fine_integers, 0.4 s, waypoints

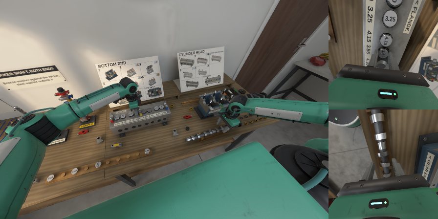R 361 -497 878, 0 0 -100, 100 -2 0, 52. L 626 -5 922, 0 0 -100, 100 -3 0, 29. Base. Camera 128 -28 1478, 62 -21 -76, -33 -94 0
36072,-49669,87779,22382,22037,-53,5231,62607,-526,92183,22503,21913,49,2944,0,0,0

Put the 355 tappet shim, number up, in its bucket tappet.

36033,-49581,87844,22450,22077,47,5231,62603,-528,92197,22430,21863,-76,4444,0,-17,-2
